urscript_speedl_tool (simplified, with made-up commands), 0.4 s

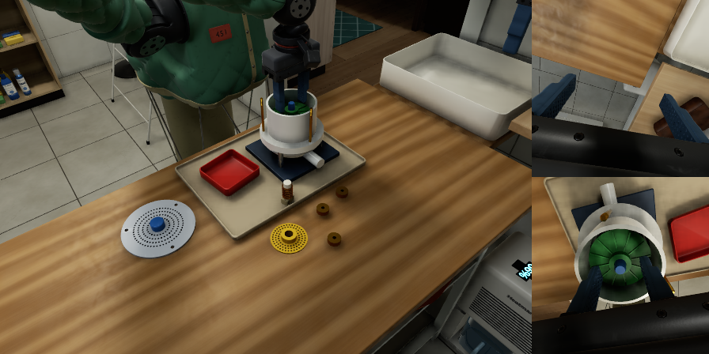R 32 455 715, 0 100 0, -81 0 -59, 50. L 408 282 613, 0 100 0, 75 0 67, 110. Camera 604, -3 69 73, 100 5 0

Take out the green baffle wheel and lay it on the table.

right: speedl(in_tool([0.003, 0.000, 0.008, 0.00, 0.00, 0.00]), a=5)
right: rq_move(139)
left: speedl(in_tool([0.000, 0.000, 0.000, 0.00, 0.00, 0.00]), a=5)
left: rq_move(0)
